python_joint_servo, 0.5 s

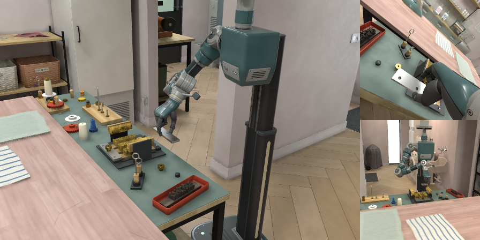R joints 31 26 -62 130 10 -97 57, 400 27 117, 1 1 -100, 98 22 2, 20, tips 15 22 124, 15 69 125, 7 44 63, -10 41 57, -22 41 51. Torso joints 810. Camera 838 1241 728, -35 -85 -40, -93 37 2
arm.servo_j([0.539, 0.455, -1.077, 2.272, 0.167, -1.689, 0.996])
arm.gripper.move(0.020)
arm.move_thumb(0.015, 0.022, 0.124)
arm.move_index(0.015, 0.069, 0.125)
arm.move_middle(0.007, 0.044, 0.063)
arm.move_ring(-0.010, 0.041, 0.057)
arm.move_little(-0.022, 0.041, 0.051)
torso.move(0.810)

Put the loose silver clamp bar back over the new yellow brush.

arm.servo_j([0.463, 0.772, -0.914, 2.246, 0.339, -1.381, 0.903])
arm.gripper.move(0.005)
arm.move_thumb(0.016, 0.032, 0.122)
arm.move_index(0.016, 0.059, 0.122)
arm.move_middle(0.007, 0.045, 0.063)
arm.move_ring(-0.010, 0.042, 0.056)
arm.move_little(-0.021, 0.041, 0.051)
torso.move(0.811)
